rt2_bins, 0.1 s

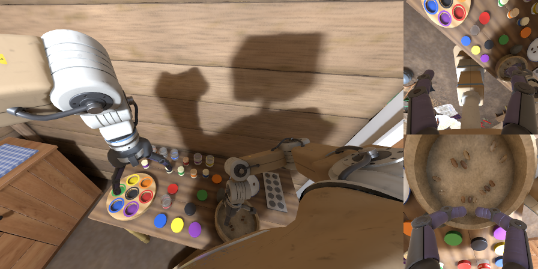R 201 -262 69, 0 0 -100, -55 83 0, 13, tips 0 -15 130, 0 14 131. L 347 -16 390, 0 0 -100, 0 -100 0, 126, tips 0 75 146, 0 -74 147. Base. Head -32 42. Camera 86 -47 745, 63 -39 -67, -53 -85 0

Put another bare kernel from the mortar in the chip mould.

0 128 128 127 128 128 128 230 128 128 128 128 128 128 128 128 128 128 128 128 0 128 128 128 128 128 128 128 128 128 128 128
